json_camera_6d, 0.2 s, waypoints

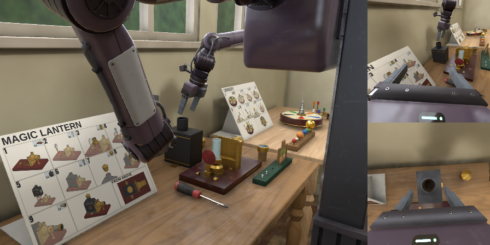R 13 -53 1257, -32 85 43, 57 -19 80, 80. L -90 27 841, -2 -6 100, 96 28 3, 110. Base. Camera 1292, 2 -97 -25
{"right": {"position": [0.013, -0.053, 1.257], "rotation": [-0.760, -0.497, 0.419, 0.567, -0.192, 0.801], "gripper": 0.080}, "left": {"position": [-0.090, 0.027, 0.841], "rotation": [0.285, -0.957, -0.049, 0.958, 0.284, 0.034], "gripper": 0.110}, "base": [0.000, 0.000, 0.000]}

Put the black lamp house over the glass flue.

{"right": {"position": [0.009, -0.042, 1.262], "rotation": [-0.759, -0.497, 0.419, 0.568, -0.192, 0.801], "gripper": 0.080}, "left": {"position": [-0.090, 0.027, 0.842], "rotation": [0.286, -0.957, -0.049, 0.958, 0.284, 0.034], "gripper": 0.110}, "base": [0.000, 0.000, 0.000]}
